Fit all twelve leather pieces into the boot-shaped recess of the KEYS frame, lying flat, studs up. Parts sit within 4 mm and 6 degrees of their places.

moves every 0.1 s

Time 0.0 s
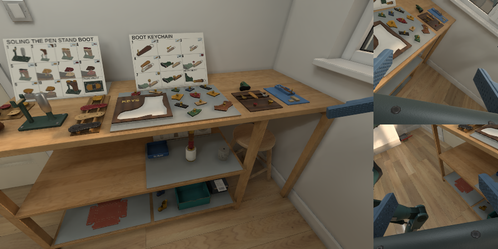C535 R557538299408536517517496599110e633533222 L403512335582529549557473422110e371553260 E499535

hold
R500498500 L500498500
R500493500e500493500 L500493500e500493500
R500486500e500485500 L500486500e500485499
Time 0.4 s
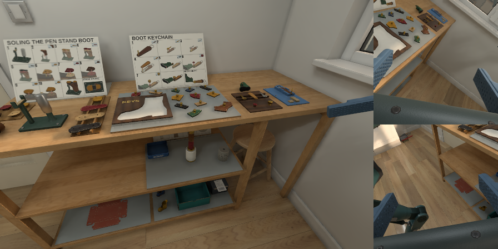C535 R557537299408536517517496599110e633534222 L403512335582529549557473422110e371554261 E499535

R500480500e500478500 L500480500e500479499
R500476500e500477500 L500476500e500476501
R500473500e500479501 L500473500e501476504
R500477500e500482501 L500477500e501479503
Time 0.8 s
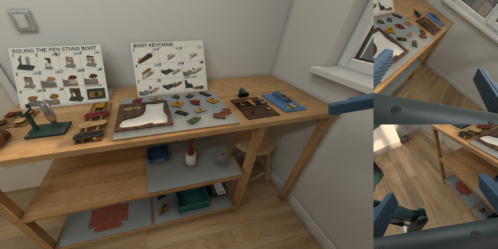C535 R557536299408536517517496598110e633534222 L403510335582529549557473422110e371553261 E499535

R500482500e500483500 L500483500e500482500
R500482500e500482500 L500483500e500482499
R500480500e500480500 L500479500e500480500
R500481500e500480500 L500479500e500480500
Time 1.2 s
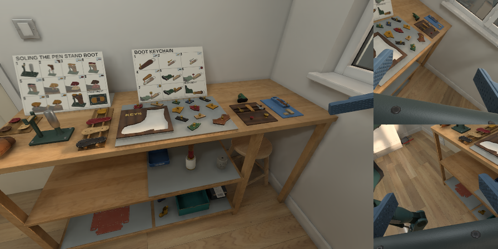C535 R557536299408536517517496599110e633534222 L403510335582529549557473422110e371553261 E499535

R500481500e500480500 L500480500e500481500
R500481500e500480500 L500482500e500481499
R500481500e500479500 L500481500e500480499
R500482500e500477499 L500482500e499480497
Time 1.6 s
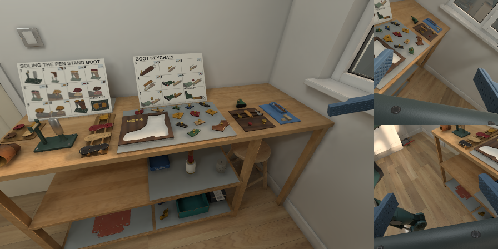C535 R557537299408536517517496599110e633535222 L403511335582529550557473422110e371554261 E499535

R500487500e499481498 L500488500e499485496
Re500492498 L500495500
hold
hold
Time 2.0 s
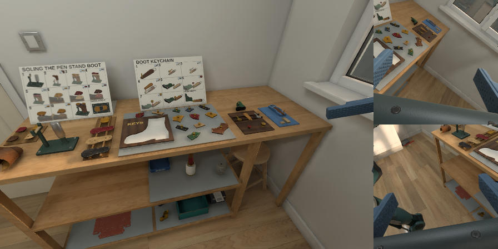C535 R557538299408536517517496598110e633533221 L403512335582529549557473422110e371553260 E499535

hold
hold
B502499500
B507497499
B516493499
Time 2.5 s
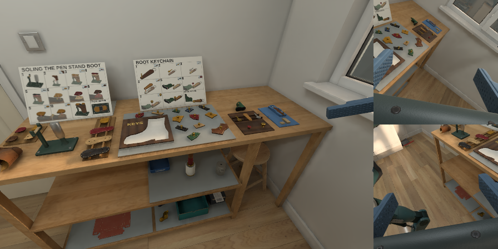C535 R557538300408536517517496598110e633533222 L403512335582529550557473422110e371553261 E499535

B525489498
B534486498
B541483497
R500500501 B548480497
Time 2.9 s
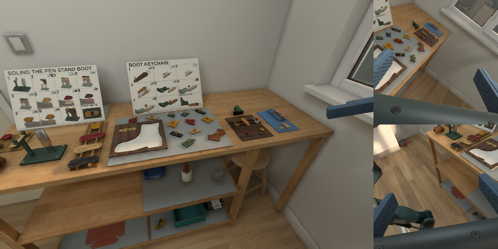C535 R557538300408536517517496598110e633533222 L403512335582529550557473422110e371553260 E499535

B553477496
B556475496
B559474496
B561474496
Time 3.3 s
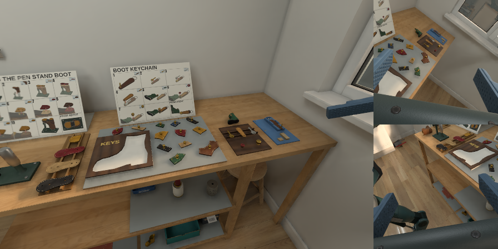C535 R557538300408536517517496598110e633533222 L403512335582529549557473422110e371553260 E499535

B562474495
B561474495
B558475496
B554477496
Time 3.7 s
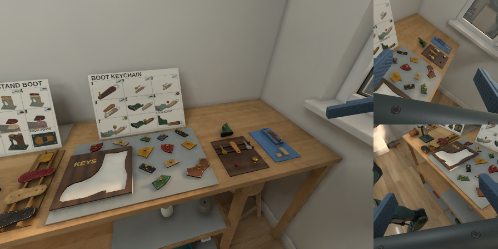C535 R557538299408536517517496599110e633533221 L403512335582529549557473422110e371553260 E499535

B549479496
B543481497
B536484498
B529488498
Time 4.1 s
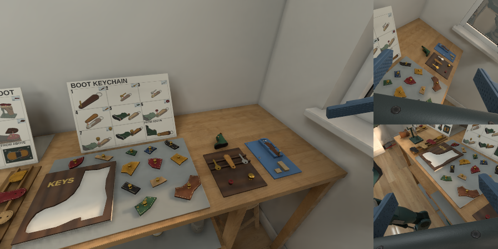C535 R557538299408536517517496599110e633533223 L403512335582529549557473422110e372553262 E499535

B520492498
B511495499
hold
hold
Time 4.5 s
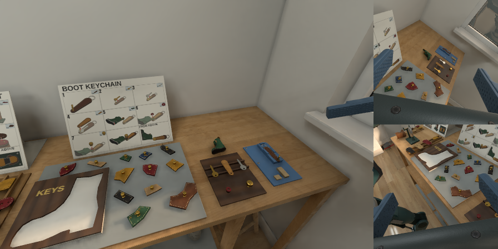C535 R557538299408536517517496599110e633533221 L403512335582529549557473422110e371553260 E499535

hold
hold
hold
hold
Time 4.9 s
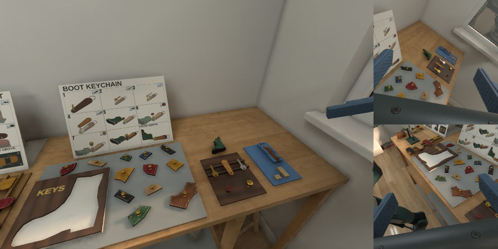C535 R557538299408536517517496599110e633533222 L403512335582529549557473422110e371553260 E499535

hold
E505502
E526510
E557521
E587531
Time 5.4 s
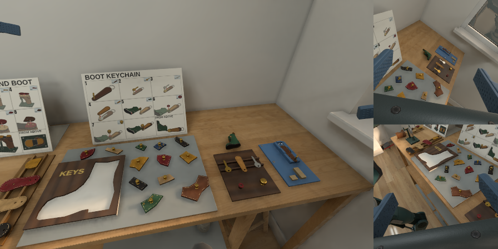C538 R566537291412536530531496595110e630532203 L419511348588529537545473415110e377552279 E507538

E603537
E599536
E575527
hold
